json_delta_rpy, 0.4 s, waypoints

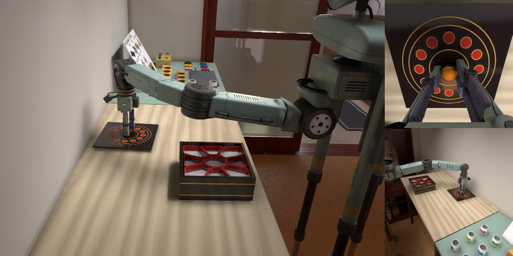R 839 -256 35, 0 0 -100, -7 -100 0, 28. Base. Camera 650 952 621, -5 -90 -43, -100 3 4

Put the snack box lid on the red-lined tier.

{"arm": {"position": {"x": -13.1, "y": 11.4, "z": 77.8}, "rotation": {"roll": 0.0, "pitch": 0.0, "yaw": -0.1}, "grip": 0.00}, "base": {"forward": 0.0, "left": -0.2, "turn_left": 0.0}}
